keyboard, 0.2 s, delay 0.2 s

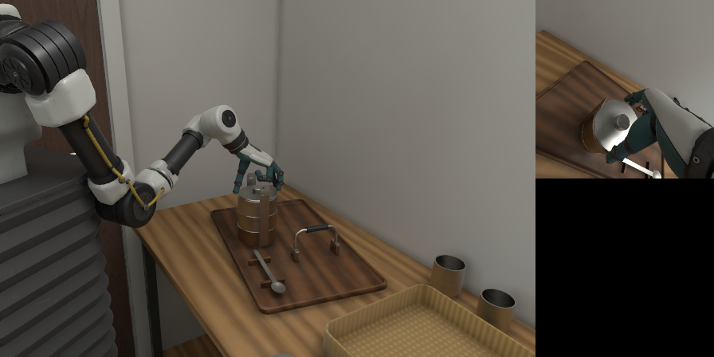R -18 466 1105, 1 100 0, 94 -1 33, 96, tips 15 -12 123, 24 106 124, 6 107 126, -10 40 67, -21 39 60. Base. Camera 1434, 1 37 93, 100 -2 0

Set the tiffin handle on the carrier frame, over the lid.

> d12 r31 s7 q7 x21 thumb 0 8 0 index 0 -8 0 middle 0 -7 0
